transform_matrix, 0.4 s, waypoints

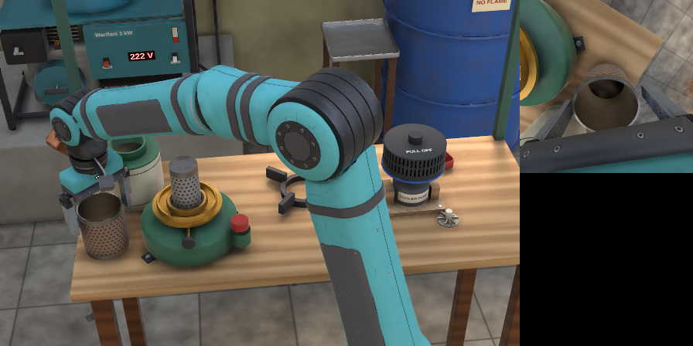R 679 287 795, 0 0 -100, -29 96 0, 109. Camera -520 509 1799, 71 -34 -62, -45 -89 -4
matrix: -0.956 -0.294 -0.004 0.679 -0.294 0.956 -0.002 0.287 0.004 -0.001 -1.000 0.795; gripper: 0.109

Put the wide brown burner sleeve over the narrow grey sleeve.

gripper: 0.069
